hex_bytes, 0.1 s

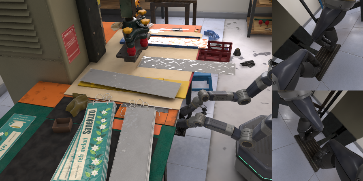R 236 1321 1370, -9 100 -2, -98 -10 -18, 0, tips 12 44 123, 20 49 125, 4 50 124, -12 50 122, -28 53 110. L 209 1322 1284, -7 99 8, 70 10 -71, 0, tips 14 -46 123, 21 -52 126, 4 -51 124, -12 -51 122, -27 -53 110. Base. Camera 1580, -5 59 80, 100 9 0

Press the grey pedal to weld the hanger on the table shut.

80B7B36F17467C3852FFF7F67928278048588197FD83D8098008327FF7F58248007AD89E6D190F83E828FFF7FA86F8238087AC8137FE7C280B8007CE7FF8007D67FF7FB8007FF
